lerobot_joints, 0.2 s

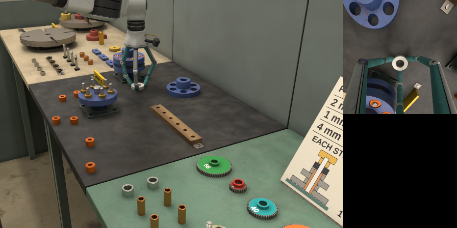R joints 76 -1 -96 66 79 -80 -111, 612 127 13, 0 0 -100, -100 -1 0, 42, tips 0 -27 199, 24 14 199, -24 14 199. Torso joints 435. Base. Camera 100 -1052 524, 43 79 -44, 88 -48 1
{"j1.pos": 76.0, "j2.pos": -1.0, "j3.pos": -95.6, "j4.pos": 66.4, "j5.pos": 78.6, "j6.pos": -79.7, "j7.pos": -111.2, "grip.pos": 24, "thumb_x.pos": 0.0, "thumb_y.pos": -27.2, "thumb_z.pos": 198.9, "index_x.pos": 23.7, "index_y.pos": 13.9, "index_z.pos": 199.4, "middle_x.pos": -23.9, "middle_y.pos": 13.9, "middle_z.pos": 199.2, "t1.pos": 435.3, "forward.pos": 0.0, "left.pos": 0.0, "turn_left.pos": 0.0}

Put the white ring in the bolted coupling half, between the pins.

{"j1.pos": 78.8, "j2.pos": 2.8, "j3.pos": -94.1, "j4.pos": 74.8, "j5.pos": 79.7, "j6.pos": -82.6, "j7.pos": -107.3, "grip.pos": 15, "thumb_x.pos": 0.0, "thumb_y.pos": -20.1, "thumb_z.pos": 197.5, "index_x.pos": 13.6, "index_y.pos": 7.6, "index_z.pos": 197.0, "middle_x.pos": -14.4, "middle_y.pos": 8.8, "middle_z.pos": 197.0, "t1.pos": 435.5, "forward.pos": 0.0, "left.pos": 0.1, "turn_left.pos": 0.0}
